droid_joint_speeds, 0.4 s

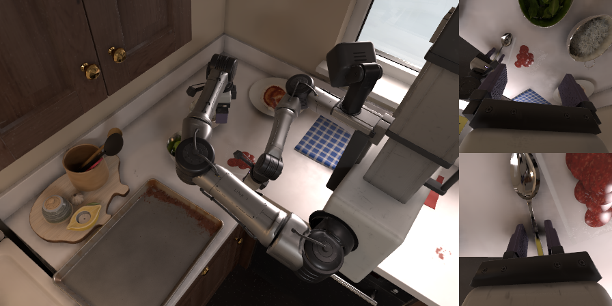R joints 82 15 -108 124 -130 83 104, 382 14 928, 38 7 -92, 19 -98 0, 32. L joints 98 8 -83 75 96 -100 112, 560 -32 1165, 0 0 -100, 69 -72 0, 94. Torso joints 445. Base. Camera 40 642 1996, 35 -51 -78, -77 -64 7

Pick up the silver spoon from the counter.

[0.00, 0.00, 0.00, 0.00, 0.00, 0.00, 0.00, 1.00, 0.00, 0.00, 0.00, 0.00, 0.00, 0.00, 0.00, 0.00, 0.000, 0.000, 0.000, 0.000]
